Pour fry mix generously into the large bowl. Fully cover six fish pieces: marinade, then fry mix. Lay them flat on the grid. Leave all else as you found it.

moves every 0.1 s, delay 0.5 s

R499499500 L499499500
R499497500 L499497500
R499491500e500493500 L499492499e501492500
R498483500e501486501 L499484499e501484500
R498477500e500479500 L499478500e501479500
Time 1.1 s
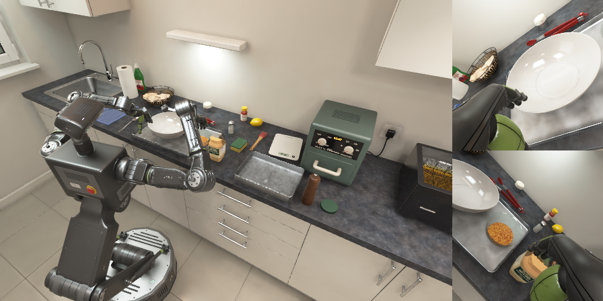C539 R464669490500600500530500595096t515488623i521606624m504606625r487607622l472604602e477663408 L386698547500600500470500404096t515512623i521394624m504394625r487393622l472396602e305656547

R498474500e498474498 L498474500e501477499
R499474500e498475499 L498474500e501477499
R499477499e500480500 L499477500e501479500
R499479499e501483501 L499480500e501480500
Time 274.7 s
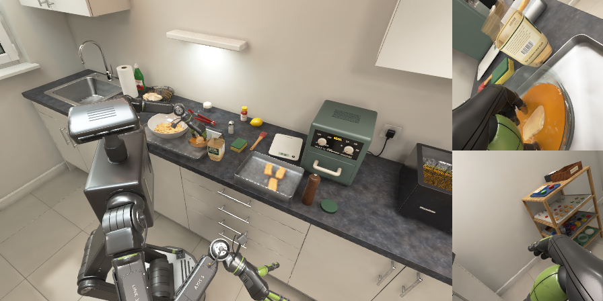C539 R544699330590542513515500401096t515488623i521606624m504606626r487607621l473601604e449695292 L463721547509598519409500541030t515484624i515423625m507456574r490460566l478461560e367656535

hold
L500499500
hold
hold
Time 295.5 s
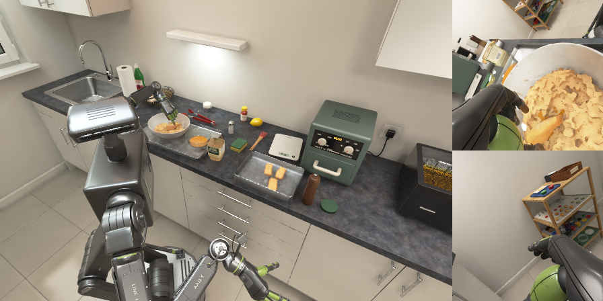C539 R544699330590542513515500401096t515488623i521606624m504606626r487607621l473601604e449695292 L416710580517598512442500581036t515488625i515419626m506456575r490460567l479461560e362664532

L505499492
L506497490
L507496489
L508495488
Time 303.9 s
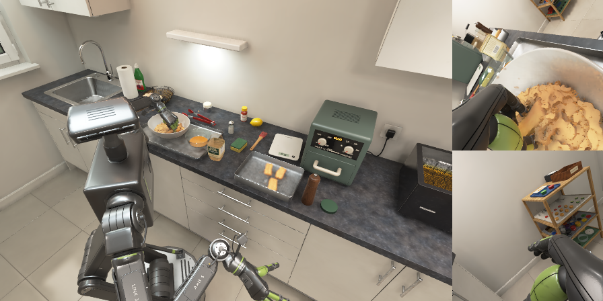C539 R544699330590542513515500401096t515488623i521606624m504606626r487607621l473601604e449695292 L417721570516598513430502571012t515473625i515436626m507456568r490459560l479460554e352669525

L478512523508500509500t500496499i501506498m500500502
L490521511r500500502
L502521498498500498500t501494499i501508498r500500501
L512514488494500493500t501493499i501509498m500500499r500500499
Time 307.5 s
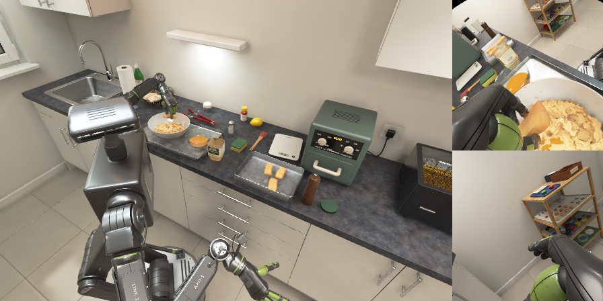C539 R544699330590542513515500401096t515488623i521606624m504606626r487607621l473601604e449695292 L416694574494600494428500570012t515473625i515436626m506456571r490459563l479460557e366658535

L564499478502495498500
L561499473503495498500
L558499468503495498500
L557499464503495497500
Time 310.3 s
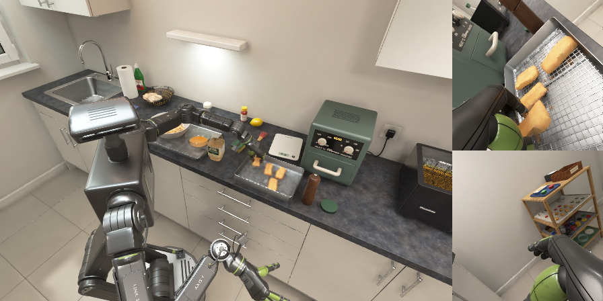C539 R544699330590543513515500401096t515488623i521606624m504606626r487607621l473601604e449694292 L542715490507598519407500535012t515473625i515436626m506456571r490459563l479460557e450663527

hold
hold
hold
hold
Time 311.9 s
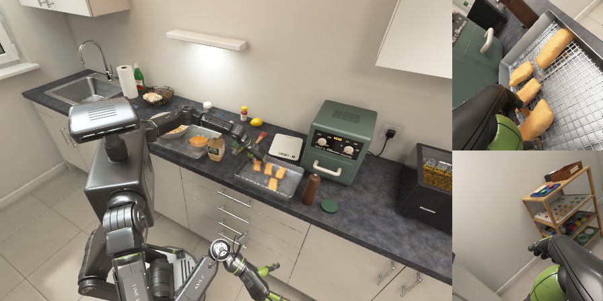C539 R544699329590543513515500401096t515488623i521606624m504606626r487607621l473601604e449694292 L542720490507598520406500535026t515482624i515425625m506456573r490459565l478461559e450666527

L499490500
L499480500
L498469500500498501500
L498460501500496501500
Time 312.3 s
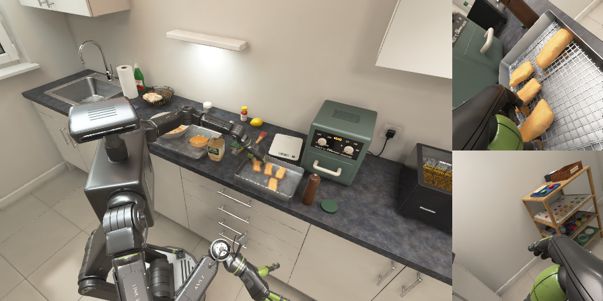C539 R544699329589543513515500401096t515488623i521606624m504606626r487607621l473601604e449694292 L542720490507598520406500535028t515483625i515423625m506456574r490460566l478461560e450666527

L493453507501493501500e500476502
L485453516501490502500
L473466531501489503500
L463482544501489503500
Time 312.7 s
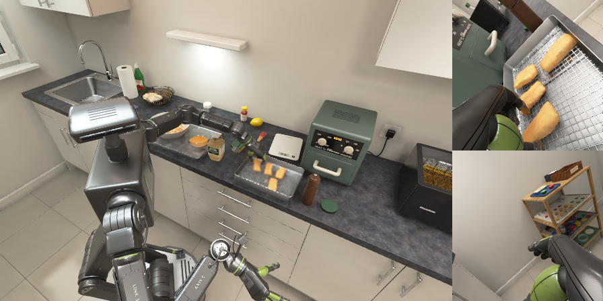C539 R544699330590543513515500401096t515488623i521606624m504606626r487607621l473601604e449694292 L542715490507598520406500535027t515483625i515424625m506456574r490460566l478461560e450664527

L458490550501489503500
L457492550501489503500
L458493550501489503500
L458493549501489503500e457495513
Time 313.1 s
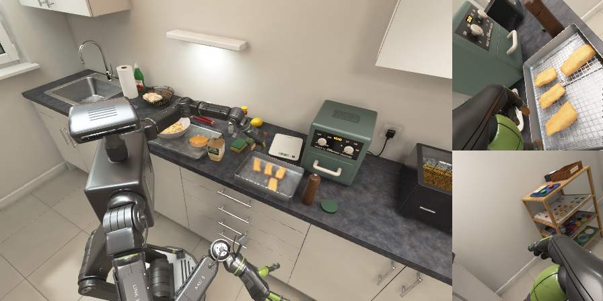C539 R544699329590543513515500401096t515488623i521606624m504606626r487607621l473601604e449694292 L538695495503598521403498523027t515483625i515424625m506456574r490460566l478461560e449655529

L458492549501489503500
L458492549502489503500
L458493549502489503500
L458493549501489503500
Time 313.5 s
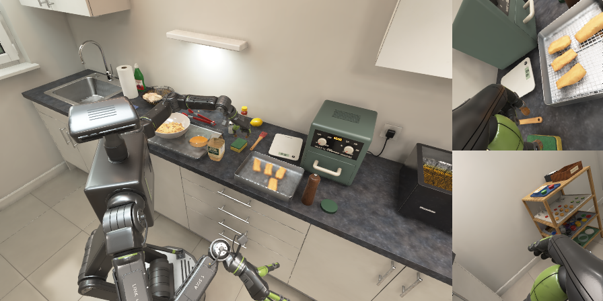C539 R544699330590542513515500401096t515488623i521606624m504606626r487607621l473601604e449694292 L520691517495597523400493506027t515483625i515424625m506456574r490460566l478461560e432653538

L459492549501489503500
L459492549501490503500
L458493549502490502500
L457492549502489502500
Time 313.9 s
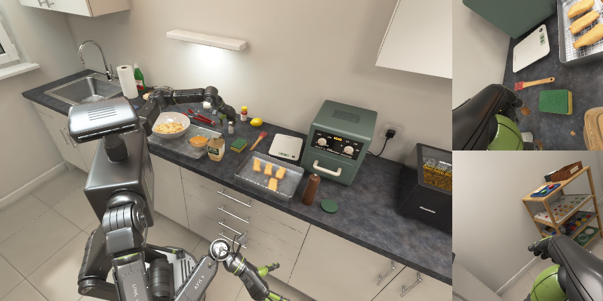C539 R544699330590543513515500401096t515488623i521606624m504606626r487607621l473601604e449694292 L504688537488597523401490491027t515483625i515424625m506456574r490460566l478461560e413652543

L458492549501489503500
L459492549501489503500
L459493549502489503500
L459493548502489503500
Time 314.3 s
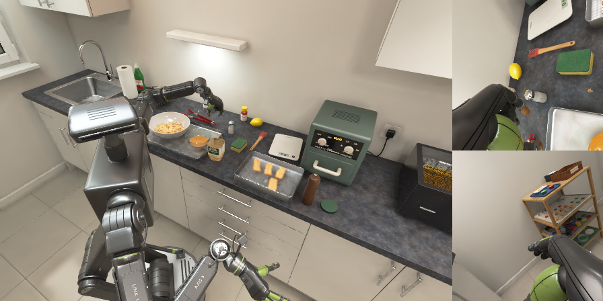C539 R544699330590543513515500401096t515488623i521606624m504606626r487607621l473601604e449695292 L483685562479595522405485473027t515483625i515424625m506456574r490460566l478461560e398653544

L466494539502491502500
L475495528501494501500
L486496515501497501500
hold
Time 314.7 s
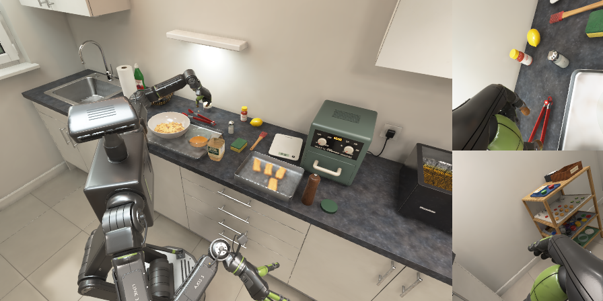C539 R544699330590542513515500401096t515488623i521606624m504606626r487607621l473601604e449695292 L464682584472594519411483457027t515483625i515424625m506456574r490460566l478461560e389654543

hold
hold
hold
L500499499
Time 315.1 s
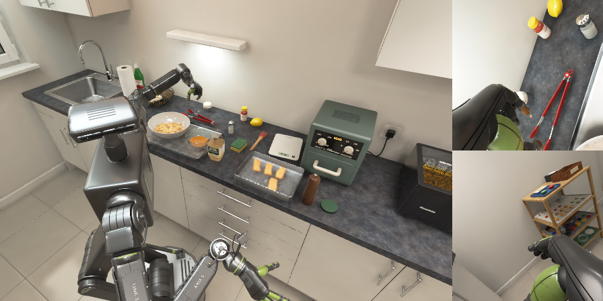C539 R544699330590542513515500401096t515488623i521606624m504606626r487607621l473601604e449695292 L451680599468593517417481447027t515483625i515424625m506456574r490460566l478461560e386654542

hold
B499502500
B495507500
B490514500
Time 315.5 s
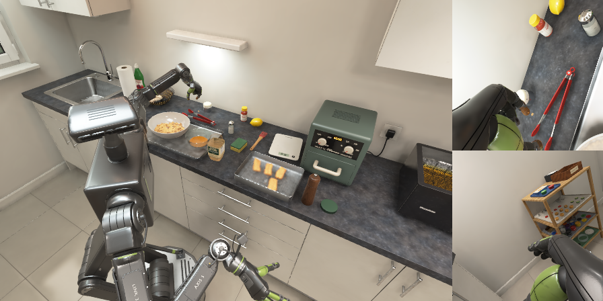C539 R544699330590543513515500401096t515488623i521606624m504606626r487607621l473601604e449695292 L450680600467593517418481446027t515483625i515424625m506456574r490460566l478461560e386654542

B485522499
B481528499
B477534499
B473540499
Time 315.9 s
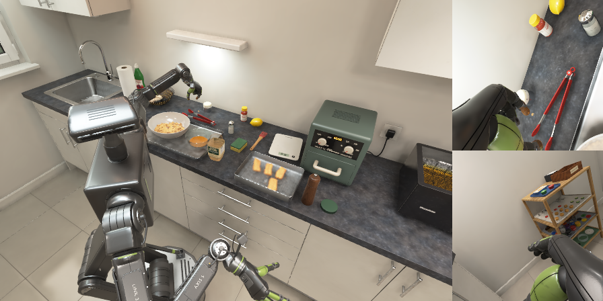C539 R544699330590543513515500401096t515488623i521606624m504606626r487607621l473601604e449695293 L450680600467593518418481446027t515483625i515424625m506456574r490460566l478461560e386654542

B469545499
B467548499
B465551499
B463554499
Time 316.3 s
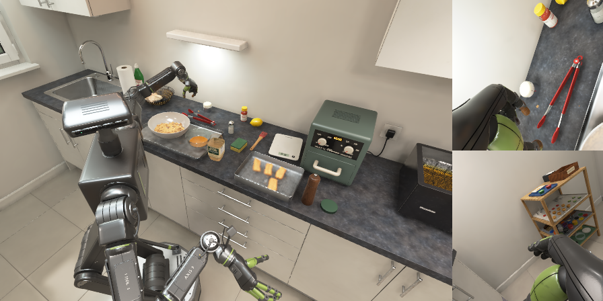C539 R534699338590542513515500401096t515488623i521606624m504606626r487607621l473601604e441694300 L441679609467593518418481447027t515483625i515424625m506456574r490460566l478461560e379654550

B461556499
B461557499
B461557499
B462555499
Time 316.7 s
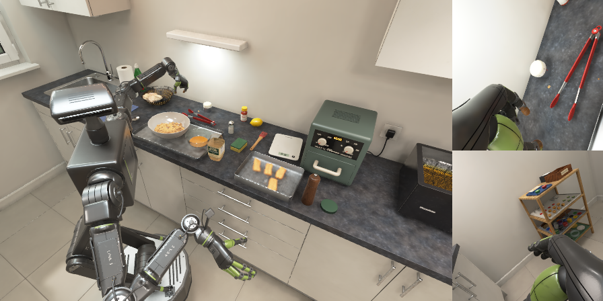C539 R516699355590543513514500401096t515488623i521606624m504606626r487607621l473601604e424694316 L425679626467593518417481447027t515483625i515424625m506456574r490460566l478461560e362654566

B464553499
B466551499
B468547499
B471542499
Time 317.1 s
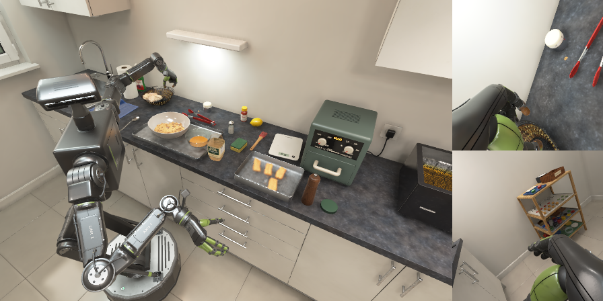C539 R497699373590543513514500401096t515488623i521606624m504606626r487607621l473601604e402695337 L406680645467593518417481447027t515483625i515424625m506456574r490460566l478461560e342654587

B474537499
B478532499
B483526499
B487519500
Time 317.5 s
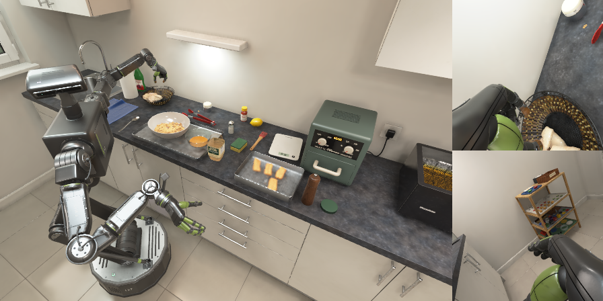C539 R474699396590542512514500401096t515488623i521606624m504606626r487607621l473601604e381695357 L384680667467593518417481447027t515483625i515424625m506456574r490460566l478461560e321654607

B492512500
hold
hold
hold
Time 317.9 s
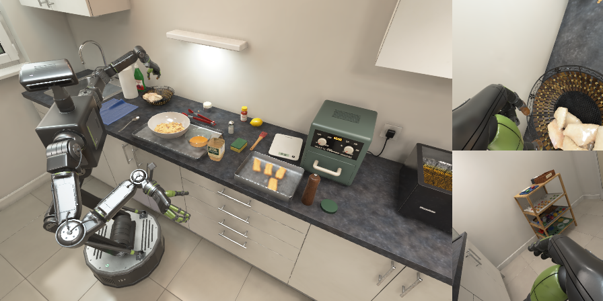C539 R460698409590542512513500401096t515488623i521606624m504606626r487607621l473601604e366694371 L370680681468593518417481448027t515483625i515424625m506456574r490460566l478461560e307654622

hold
hold
hold
hold
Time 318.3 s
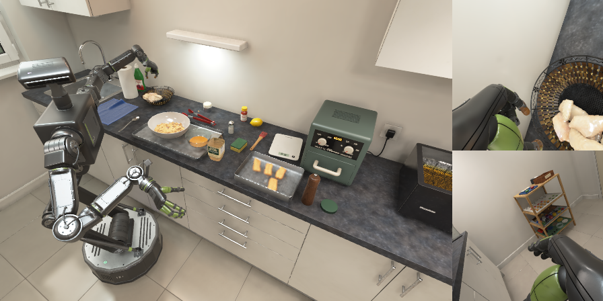C539 R456698412590542512513500401096t515488623i521606624m504606626r487607621l473601604e361694376 L367680684468593518417481448027t515483625i515424625m506456574r490460566l478461560e302654627

hold
hold
hold
hold
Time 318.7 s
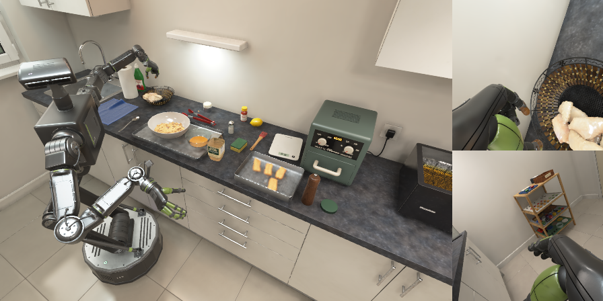C539 R457699412590543512513500401096t515488623i521606624m504606626r487607621l473601604e361695376 L368680684467593518417481448027t515483625i515424625m506456574r490460566l478461560e303654627

L495504506496500496500
L489510514492500493500
L485515520489500491500
L484518521487500489500
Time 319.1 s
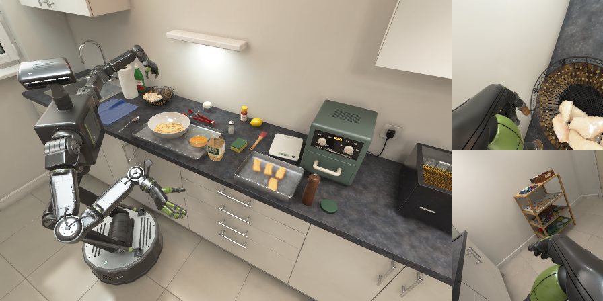C539 R457699412590542512513500401096t515488623i521606624m504606626r487607621l473601604e361695376 L367680684467593518417481448027t515483625i515424625m506456574r490460566l478461560e303654627

L486516520488500489500
L489512516491500491500
L494506508
L498501501499500499500
